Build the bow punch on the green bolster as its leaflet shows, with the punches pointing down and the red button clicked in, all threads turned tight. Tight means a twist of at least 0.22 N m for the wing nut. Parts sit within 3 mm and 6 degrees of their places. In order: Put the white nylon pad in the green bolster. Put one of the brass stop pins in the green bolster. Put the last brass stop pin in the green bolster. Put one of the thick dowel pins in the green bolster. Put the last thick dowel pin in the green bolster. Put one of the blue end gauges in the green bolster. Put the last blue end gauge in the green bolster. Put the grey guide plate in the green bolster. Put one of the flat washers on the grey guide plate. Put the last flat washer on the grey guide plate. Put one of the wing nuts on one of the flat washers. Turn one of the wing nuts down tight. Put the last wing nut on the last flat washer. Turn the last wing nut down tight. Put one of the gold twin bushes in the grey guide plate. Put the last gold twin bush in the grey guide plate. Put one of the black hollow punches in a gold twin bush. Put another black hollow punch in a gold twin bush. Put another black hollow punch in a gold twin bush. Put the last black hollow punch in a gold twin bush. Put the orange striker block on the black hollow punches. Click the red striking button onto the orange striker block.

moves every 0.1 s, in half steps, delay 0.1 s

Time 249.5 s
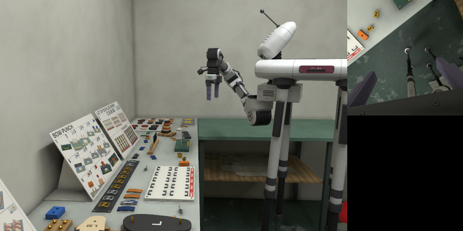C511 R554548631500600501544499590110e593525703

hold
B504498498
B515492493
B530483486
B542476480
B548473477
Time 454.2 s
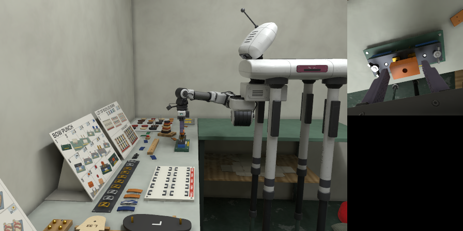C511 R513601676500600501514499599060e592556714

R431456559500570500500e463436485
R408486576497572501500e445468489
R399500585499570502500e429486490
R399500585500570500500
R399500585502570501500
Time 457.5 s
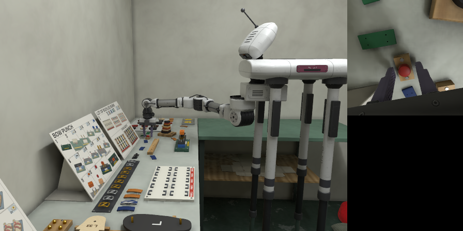C511 R456625724500600501600500493026e543564700

hold
hold
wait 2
R500484500
R500464500
R507432495
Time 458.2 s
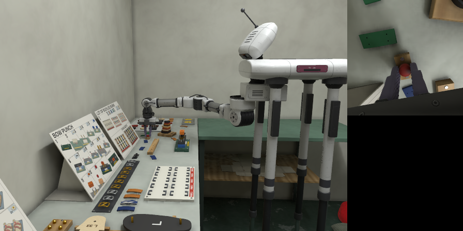C511 R456621724500600501600500493021e543563700

R519412485
R548418460
R577442434
R597462417
R602470413
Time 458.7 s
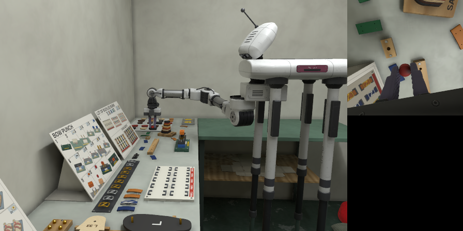C511 R470604712499600502600501493021e560551707

R603474411496500498500
R602474413
R602474413
R602474413
R599474414
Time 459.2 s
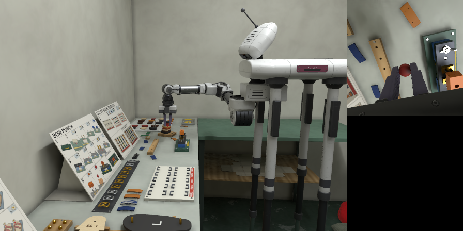C511 R496598690499600501600501493021e584543710

R594478418
R579490431
R561506448
R533518472
R510522489
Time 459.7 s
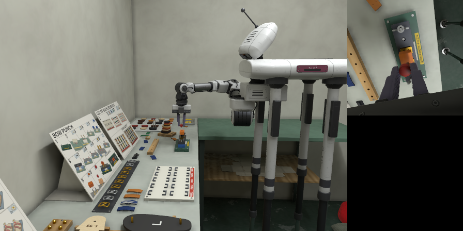C511 R514597675499600501600501493021e597540710

R501516498
hold
hold
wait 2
R499502502
R499506502
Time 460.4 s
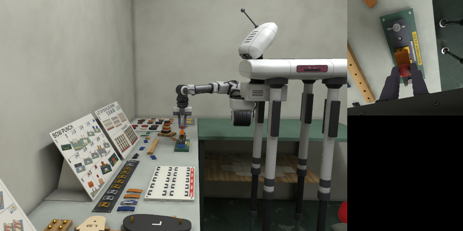C511 R514599675500600501600500493021e597541710

R498508499
R498510499e500498500
R500510500e500498500
R500512500e500500500
R500512500
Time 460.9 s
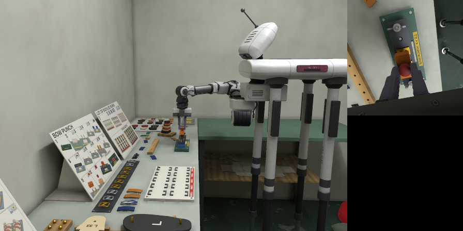C511 R514601675500600501600500493021e597541710

R500512500
R500510500
R500512500
hold
hold
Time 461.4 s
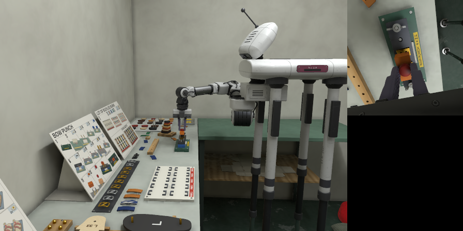C511 R514602675500600501600501493021e597542710

R500508500
R500504500500500500512
hold
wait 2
R500498500
R500486500
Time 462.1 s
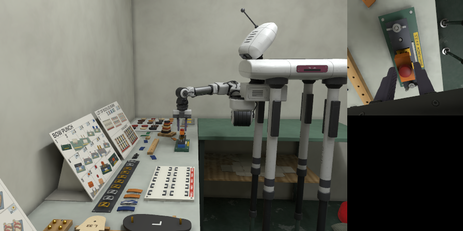C511 R514603675500600501600501493033e597542710

R500472500500500500528
R500448500
R500428500
R500422500e499480493
R500432500e492504503
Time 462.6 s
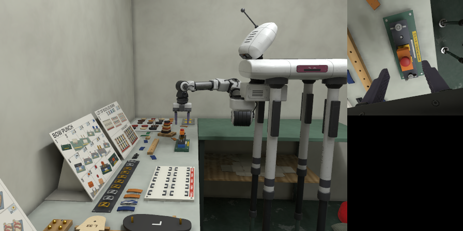C511 R514589675499600501600501493061e597537709

R500452500e490512506
R500472500e495504502
R500486500
hold
hold
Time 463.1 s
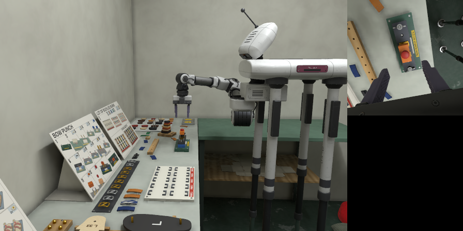C511 R514581675499600501600501493061e596538709

R500502500
hold
hold
hold
hold
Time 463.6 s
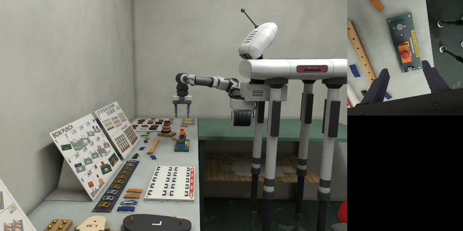C511 R514581675500600501600501493061e596538709

hold
hold
hold
hold
hold
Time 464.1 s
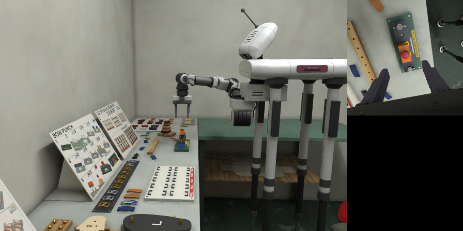C511 R514581675500600501600501493061e596538709

done
